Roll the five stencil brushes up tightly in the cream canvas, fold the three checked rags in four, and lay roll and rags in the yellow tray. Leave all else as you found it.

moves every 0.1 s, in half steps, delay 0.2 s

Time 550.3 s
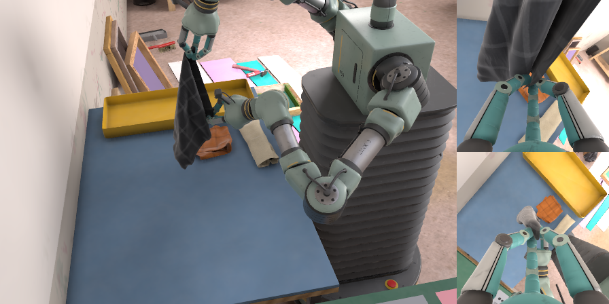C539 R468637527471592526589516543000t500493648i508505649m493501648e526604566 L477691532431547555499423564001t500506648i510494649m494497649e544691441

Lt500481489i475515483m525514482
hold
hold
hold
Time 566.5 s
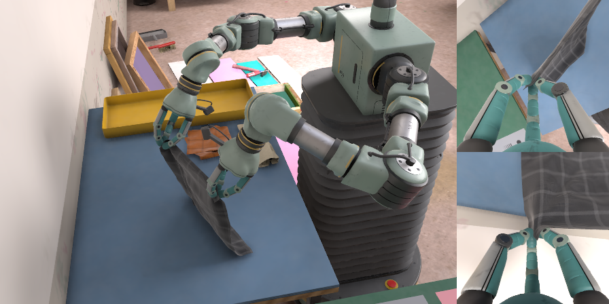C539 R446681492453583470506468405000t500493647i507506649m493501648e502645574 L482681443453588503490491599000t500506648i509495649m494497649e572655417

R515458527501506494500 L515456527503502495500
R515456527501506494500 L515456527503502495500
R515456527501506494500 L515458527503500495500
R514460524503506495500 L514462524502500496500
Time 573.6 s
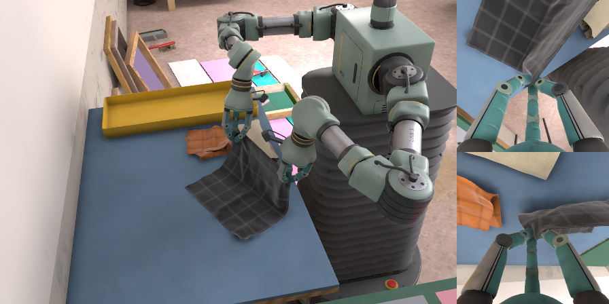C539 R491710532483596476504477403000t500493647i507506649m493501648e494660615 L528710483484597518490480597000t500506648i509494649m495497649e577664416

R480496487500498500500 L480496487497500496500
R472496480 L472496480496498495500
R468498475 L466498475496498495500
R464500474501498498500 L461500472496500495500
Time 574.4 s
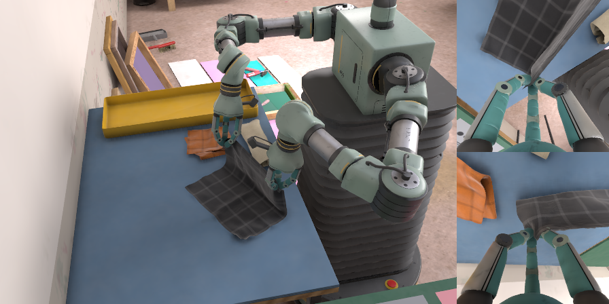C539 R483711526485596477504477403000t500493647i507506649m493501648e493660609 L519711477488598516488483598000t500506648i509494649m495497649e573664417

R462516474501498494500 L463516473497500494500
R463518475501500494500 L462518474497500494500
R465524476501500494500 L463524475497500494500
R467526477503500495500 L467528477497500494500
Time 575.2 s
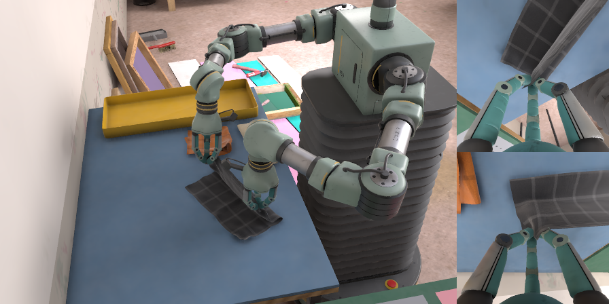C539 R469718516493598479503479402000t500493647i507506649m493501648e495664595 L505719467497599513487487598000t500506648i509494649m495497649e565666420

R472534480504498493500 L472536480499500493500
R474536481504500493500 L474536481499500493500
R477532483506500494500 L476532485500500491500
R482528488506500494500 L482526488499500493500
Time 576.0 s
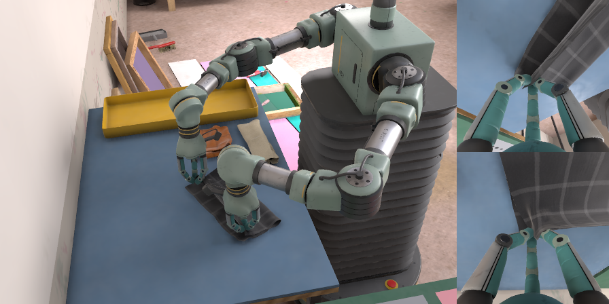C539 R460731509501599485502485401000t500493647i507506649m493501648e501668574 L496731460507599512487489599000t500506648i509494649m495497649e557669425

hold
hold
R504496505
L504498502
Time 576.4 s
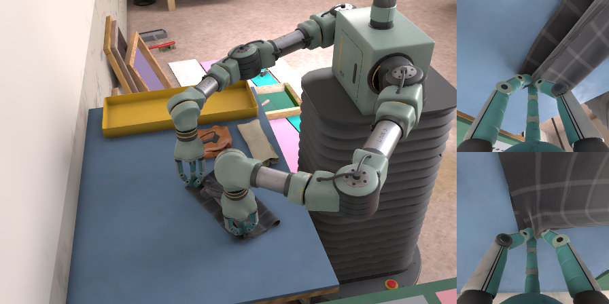C539 R459732508502599486502486401000t500493647i507506649m493501648e503668571 L495732459508599512487489598000t500506648i509494649m495497649e556670425

R506504506 L504504502500500496500
R506510506 L504512502500502491500
R508516507 L503516504501502487500
R505516507 L503516504500502488500
L503510504499500493500
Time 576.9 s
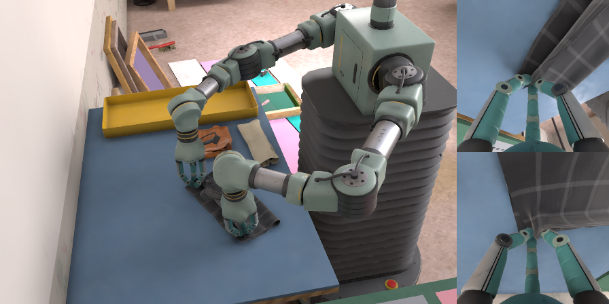C539 R460734508502599486502486401000t500493647i507506649m493501648e503669571 L495734459511599513487489599000t500506648i509494649m495497649e555670426

hold
hold
hold
hold
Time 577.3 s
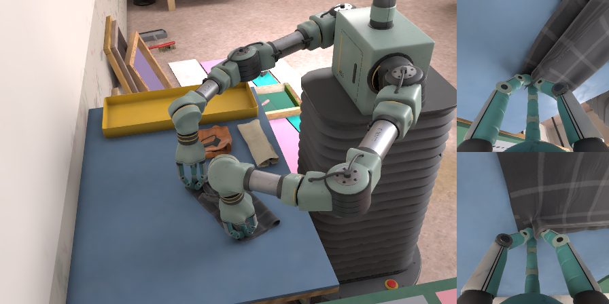C539 R460736508502599486502486401000t500493647i507506649m493501648e503670572 L496736459516598513487490599000t500506648i509494649m495497649e552671428

hold
hold
R506496506
hold
R506496506
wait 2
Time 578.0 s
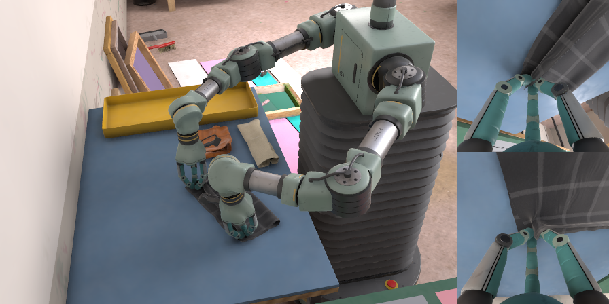C539 R460736508502599486502486401000t500493647i507506649m493501648e502670572 L496736459516598513487490599000t500506648i509494649m495497649e552671428

hold
Rt500515491i478486484m520491486 L504496502t500484490i478513484m521512484
Rt500504495i490493491m509497493 Lt500496494i489507491m509505491
R504494505t500492498i504501496m495505498 L504494502t500509498i502499497m494497497
Rt500488500i509504498m491508500 Lt500513499i507496498m489493498
R505492503t500487501i510505499m489510501 L501494503t500513500i508494499m488492500
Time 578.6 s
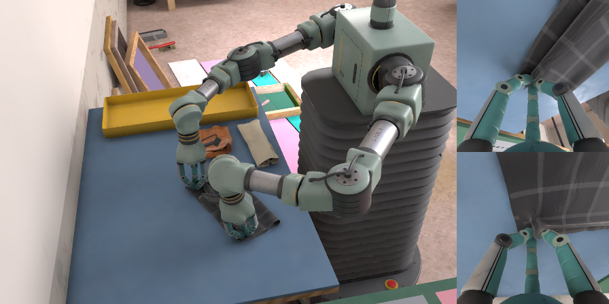C539 R460736508502599486502486401000t500493647i508505649m493501647e502670572 L496736459516598512487490599000t500506647i509495648m494497648e553671427

Rt500494501i507504501m493506501 L501494503t500507501i506496501m492495501
R503494504m497502500 Lt500501501m497498501
Lt500499500
Lt500499500
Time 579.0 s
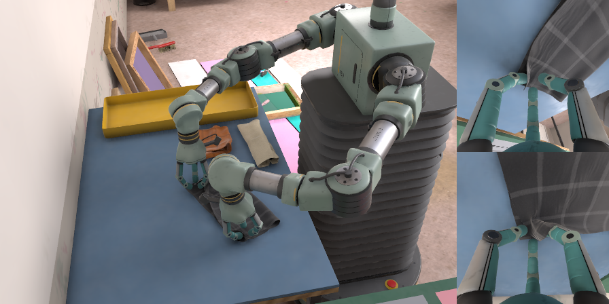C539 R460735508502599486502486401022t500480647i516510646m484510647e502670573 L496735459516598512486490599023t500520646i516491646m483491646e553670427

R505496503 Lm501500500
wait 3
R501496503499500502500 L500496500
R497496501499498506500 L497496496501500503500
R492498498497498510500 L493496492
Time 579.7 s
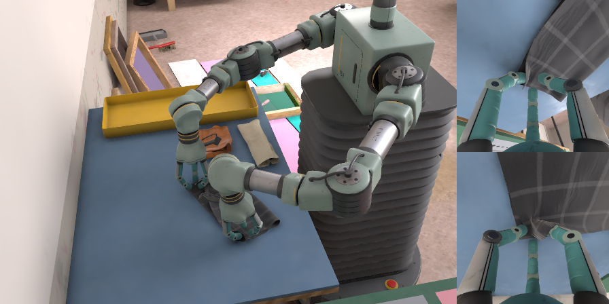C539 R460735508502599486502486401023t500481647i517510647m483510646e502670573 L496735459516598513487490599023t500519647i517490647m484490647e553670427

R488498498495496513500 L491496488500500504500
R486498497496496516500 L487496486499500506500
R484496496495494518500 L485494485498500508500
R485494494494494519500 L485492482498500508500
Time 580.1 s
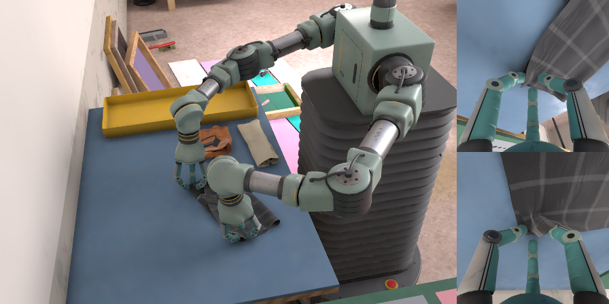C539 R458735507498599485504485401023t500481647i517510647m483510646e502670574 L494735458514598513487489598023t500519647i517490647m484490647e553670427

R482490495494494519500 L486490483500500509500
R486484497494494519500 L488484484500498509500
R489478499495494518500 L492478489500498512500
R495472502496492516500 L494472490499498513500
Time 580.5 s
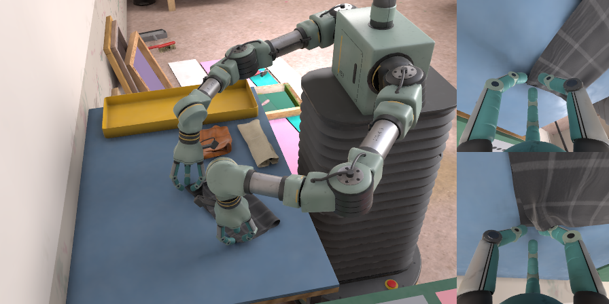C539 R454734506486597481510482402023t500481647i517510647m483510646e501671576 L491734454509599512487489599023t500519647i517490647m484490647e553670427

R494470503497492514500 L498470492500500516500
R495468504497494514500 L498468492500500516500
R496470503495494513500 L498468495501500514500
R498472504496494511500 L498472495500498512500
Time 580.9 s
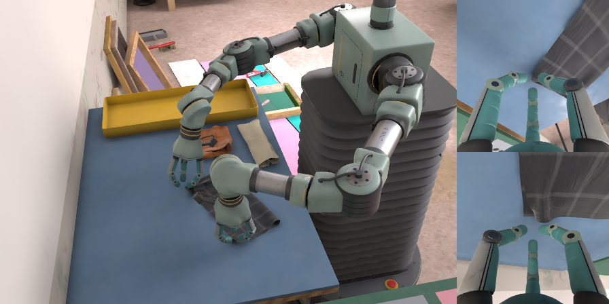C539 R452730505478595478516481403023t500481647i517510647m483510646e499669581 L490731452502599513487488598023t500519647i517490647m484490647e556669425

R498476504497494510500 L497476496500500509500
R498480504498496508500 L499482497500500509500
R499486502499498506500 L501486498
L502490501
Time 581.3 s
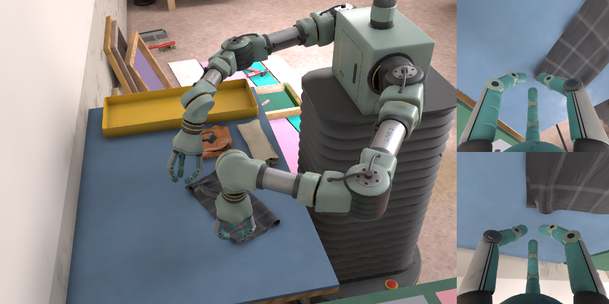C539 R451726505472593475521481404023t500481647i517510647m483510646e498667584 L489726451494599513488486598023t500519647i517490647m484490647e560667423

R502494501
hold
L501496503
hold
hold
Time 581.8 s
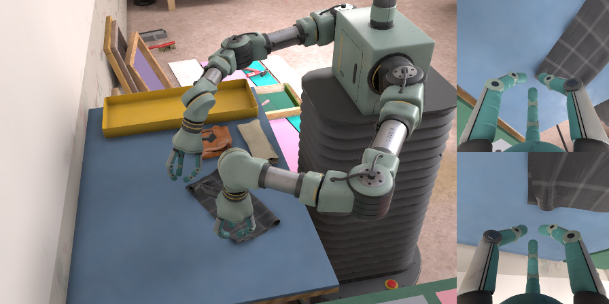C539 R450724505470592475522481404023t500481647i517510647m483510646e497667585 L488725450492599513488486598023t500519647i517490647m484490647e561667422

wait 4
R514498503503494499500t500492500i507504500m493504500 L501498507t500508500i507496500m493496500
R526498507505490498500t500483500i514508500m485508500 L497498514498500499500t500517500i514492500m486492500
R541496509510484499500t500483500i515508500m485508500 L494498524t500517500i515492500m485491500
R552496513513480498500m490506500 L490498531496502500500m489494500
R566496513515474497500 L489498537494502499500
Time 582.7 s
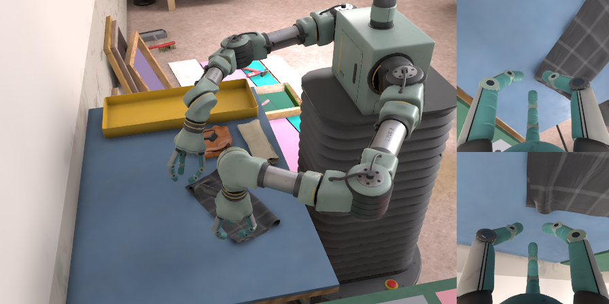C539 R453724506471593476526483405044t500469647i525515647m474515647e497666585 L488725451492599513488486598044t500531647i526485647m475485647e560667422

R574496515515470497500 L486498542495502497500
R578494516516468495500 L485500544495502497500
R580496516516468495500 L483500543495502497500
R578496516517468494500 L483500543
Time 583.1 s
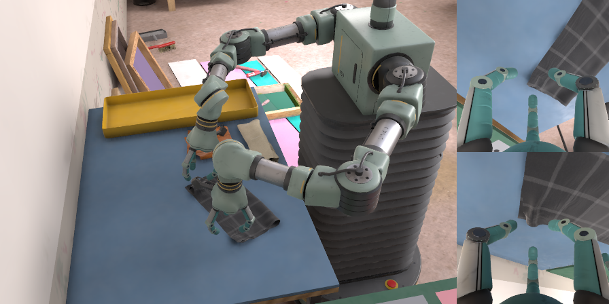C539 R464724508476595480541491409060t500462647i533519647m468519647e496664588 L485725458493599510489489599060t500538647i533481647m467481647e556667425

R577498513517468494500 L485500544495502497500
R574502506516466493500 L485502544
R571504496516466493500 L483504548495502497500
R564506487516464493500 L483506548495502497500
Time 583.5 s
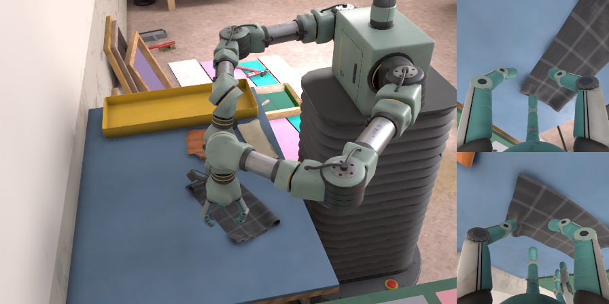C539 R478724510483597486558498418060t500462647i533519647m467519647e496660589 L482726465495600507490493599060t500538647i533481647m467481647e549667429

R561510481515464490500 L483508548495502497500
R557512479515464490500 L484510546495502497500
R557512479513464489500 L483510548495502497500
R557514479512464491500 L483512548495502497500
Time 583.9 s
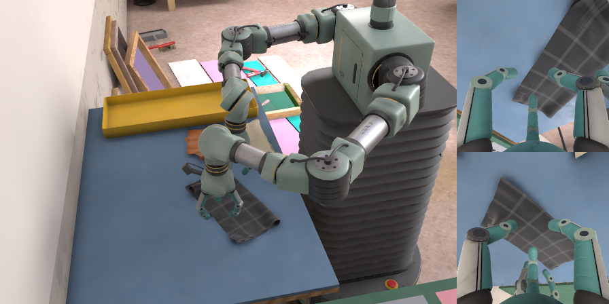C539 R490726507491599492574502433060t500462647i533519647m467519647e497658583 L479727473497600504491496600060t500538647i533481647m467481647e543667435

R554518480510466490500 L484516546495502497500
R545528484508474490500 L489524537
R531536490506482494500 L493532526496500498500
R518536496 L497532514
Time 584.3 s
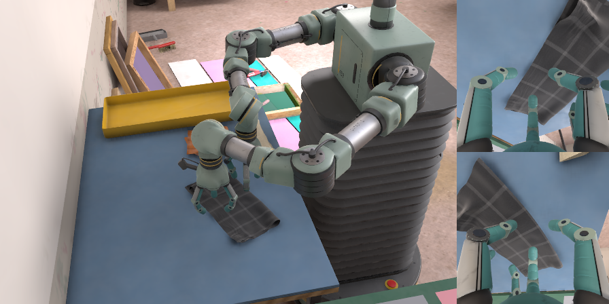C539 R500729503498600498587501451060t500462647i533519647m467519647e500659575 L476730481499600501492499600060t500538647i533481647m467481647e536668441

R507528499500494500500 L501526507
R504516502500498500500 L501514503
hold
hold
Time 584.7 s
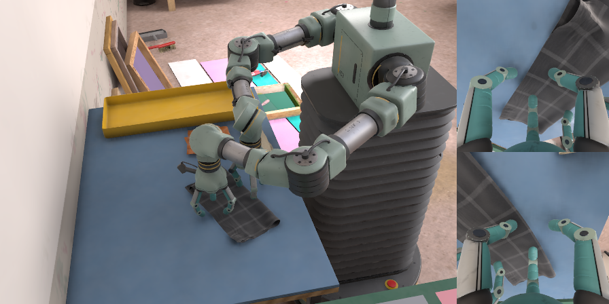C539 R503736502500600500590500457060t500462647i533519647m467519647e502662572 L475736483500600500492500600060t500538647i533481647m467481647e533671444

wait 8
R504502502 L503500504
R504506502 L503508504
R504510502 L503512504
R501508503 L502512501
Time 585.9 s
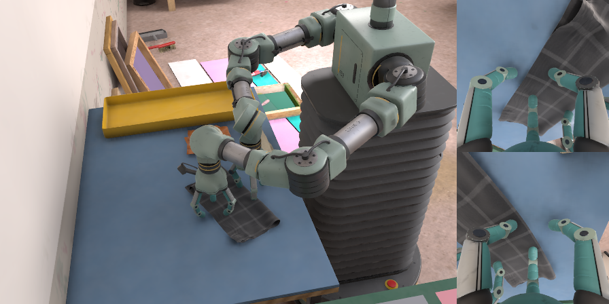C539 R503736502500600500590500457060t500462647i533519647m467519647e502663571 L475737483500600500492500600060t500538647i533481647m467481647e534672444

R501506503 L502510501
R501506503 L502508501
L502506501
hold
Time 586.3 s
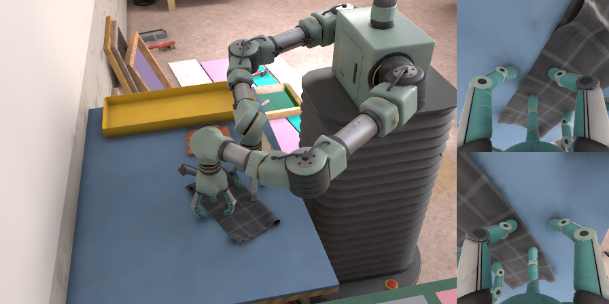C539 R503738502500600500590500457060t500462647i533519647m467519646e502664571 L475738483500600500492500600060t500538647i533481647m467481646e533673445

L502504501i500499499
R501504503m499500501
Ri499500500
Lt500501500m500501501
hold
Li500500501
Rm498500501
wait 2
R501504503t500505500i496498500m503497501 Lt500495500i495503500m504502501
R499504502 L505504503m504502500
R497504501t500505500i496498500m504497500 Lt500495500i495503500
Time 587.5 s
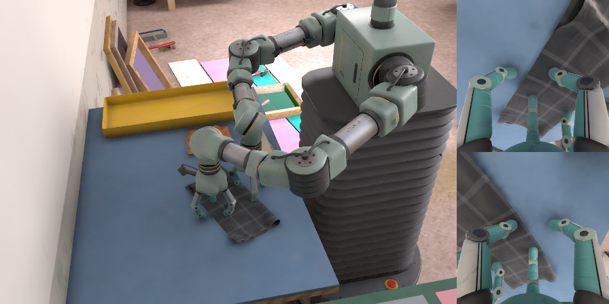C539 R503738502500600500590500457060t500462647i533519647m468519646e502665571 L475738483500600500492500600061t500538647i533480647m467481646e533673445

R497504501501500498500t500505500i496498500m504497500 L506504506t500495500i495503500m504503500
R497504501t500505500i496497500m504497500 L506504506t500495500i495503500
R497504501t500505500i496497500m504497500 L509504505t500495500i495503499m503503500
R498504499t500504500i496498500m503497500 L509504505t500496500i495503499m503503500
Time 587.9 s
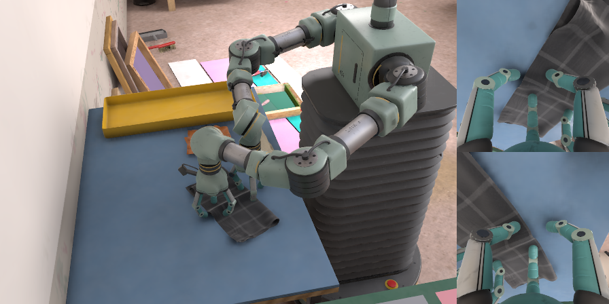C539 R502738502500600499590500457049t500468646i528517647m472517646e502665571 L475738484500600500492500600050t500532646i528484647m471482646e533673445

R498504499t500504500i496498500m503497500 L509504505t500496500i496503500m503502501
R498504499t500504500i496498500m503498500 L507504504t500496500i497502500m503502500
R497504501t500504501i496498500m503498501 L507504504t500496501i497502501m503502501
R497504501t500503501i496498500m503498501 L509504505t500496500i496502500m502503500
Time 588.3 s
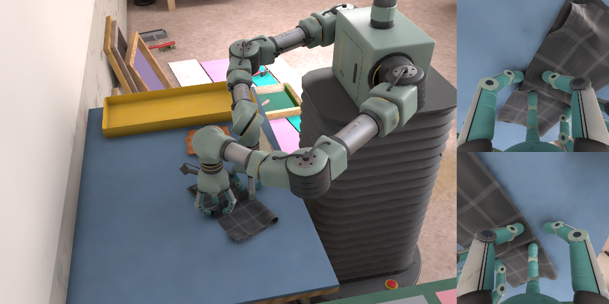C539 R501738501500600500590500457037t500474646i524514646m477514646e503665570 L476738484500600500492500600038t500526646i522487646m475485646e534673444

R496504500t500504501i496498500m503498501 L509504505t500496500i496503500m502503501
R496504498t500504500i496498500m503497500 L509506505t500496501i495503500m503503501
R496504498t500504500i496497500m503497500 Lt500496501i496503500
Rt500504500i496497500m503497500 L507506504t500496501i495503500m503503501
